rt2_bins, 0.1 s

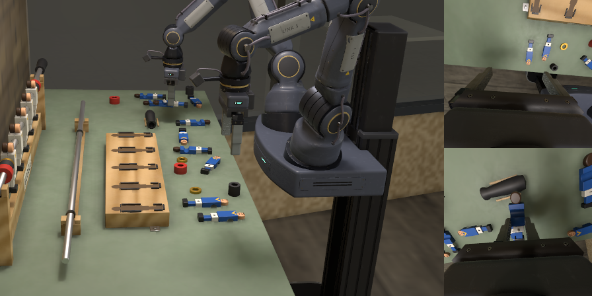R 411 -351 77, 0 2 -100, -18 -98 -2, 29. L 354 405 236, 0 0 -100, 0 -100 0, 110. Base. Camera 638 1759 779, -18 -91 -38, -98 17 6

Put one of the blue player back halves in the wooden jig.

0 140 147 130 131 127 132 255 128 128 128 128 128 128 0 128 128 128
